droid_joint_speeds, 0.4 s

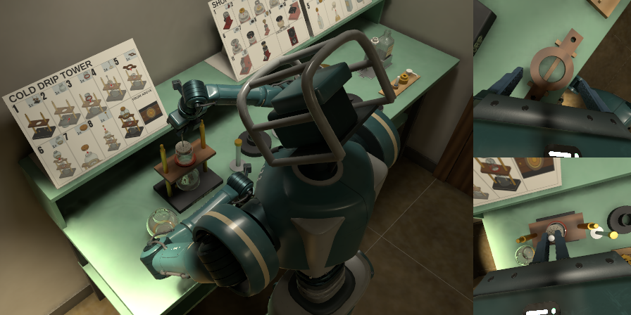R joints 71 18 -65 91 -130 98 62, 551 -52 284, 40 0 -92, 0 -100 0, 13. L joints 42 9 -86 100 -144 74 21, 311 -109 64, 13 -33 -93, -93 -38 1, 109. Torso joints 446. Base. Camera -278 529 1244, 48 -48 -74, -70 -71 0

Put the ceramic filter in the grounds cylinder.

[-0.03, 0.04, -0.01, 0.01, -0.03, -0.06, -0.02, 0.92, 0.00, 0.00, 0.00, 0.00, 0.00, 0.00, 0.00, 0.00, 0.000, 0.000, 0.000, 0.000]
